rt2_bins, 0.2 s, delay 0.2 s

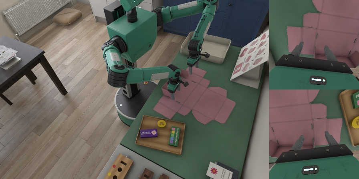R 537 -132 109, 14 5 -99, 17 -99 -2, 77. L 512 134 112, 15 -2 -99, 2 -100 3, 77. Base. Camera 944 -818 1135, -49 40 -77, 72 68 -11

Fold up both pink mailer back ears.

0 152 133 100 128 132 125 24 153 129 100 126 132 131 24 128 128 128
